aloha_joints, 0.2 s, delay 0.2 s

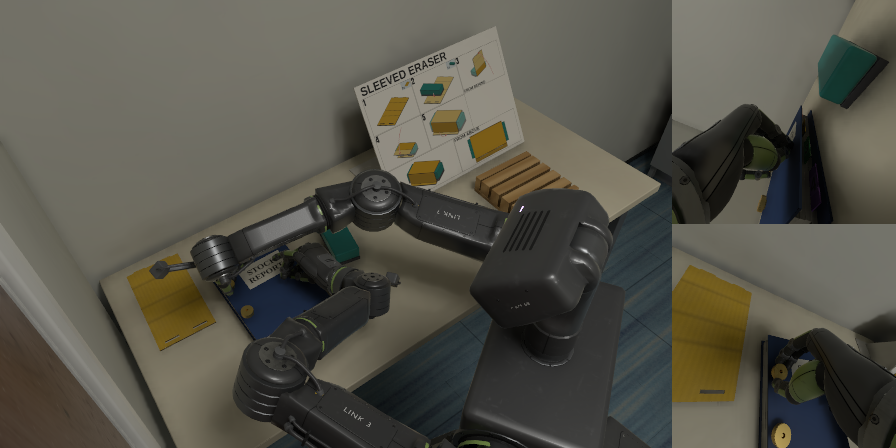R joints 102 -2 -104 51 -107 98 -75, 621 -53 846, -1 0 -100, 56 -83 -1, 18, tips 15 31 124, 24 64 125, 7 63 125, -10 41 57, -22 41 52. L joints 103 -3 -112 104 -161 81 -97, 509 -130 840, 70 12 -70, -61 59 -52, 0, tips 12 -46 122, 21 -51 126, 4 -51 127, -12 -47 122, -28 -85 109. Torso joints 231. Base. Camera 60 478 1748, 34 -61 -72, -90 -42 -7
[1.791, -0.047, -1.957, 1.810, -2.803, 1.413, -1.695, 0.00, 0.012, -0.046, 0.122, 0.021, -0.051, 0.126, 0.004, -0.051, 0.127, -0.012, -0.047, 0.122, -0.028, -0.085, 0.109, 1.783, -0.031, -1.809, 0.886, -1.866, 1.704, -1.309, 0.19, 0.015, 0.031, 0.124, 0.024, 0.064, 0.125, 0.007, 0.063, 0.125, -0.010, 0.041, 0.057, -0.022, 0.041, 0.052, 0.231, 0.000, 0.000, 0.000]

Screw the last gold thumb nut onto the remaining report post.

[1.780, -0.048, -1.968, 1.805, -2.796, 1.403, -1.696, 0.00, 0.015, -0.047, 0.122, 0.020, -0.043, 0.123, 0.005, -0.047, 0.124, -0.012, -0.047, 0.122, -0.028, -0.085, 0.109, 1.804, 0.086, -1.805, 1.080, -1.901, 1.564, -1.469, 0.20, 0.015, 0.029, 0.124, 0.024, 0.066, 0.125, 0.007, 0.065, 0.125, -0.010, 0.041, 0.058, -0.021, 0.040, 0.053, 0.230, 0.000, 0.000, 0.000]
